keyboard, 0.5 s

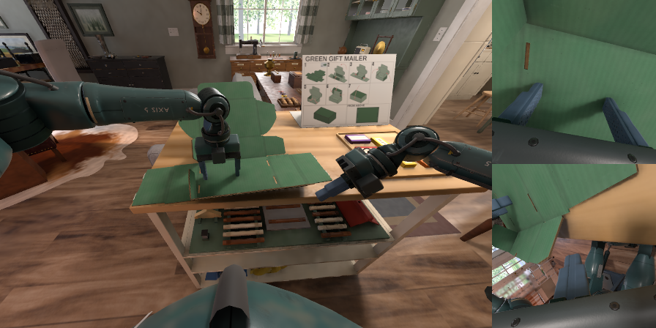R 190 323 267, -75 66 -10, 66 74 -7, 0. L -74 338 363, -1 100 3, 99 0 16, 84. Base. Camera 1203, 0 64 77, 100 0 0

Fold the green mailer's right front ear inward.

R> a45 r22 w47 j1 L> f5
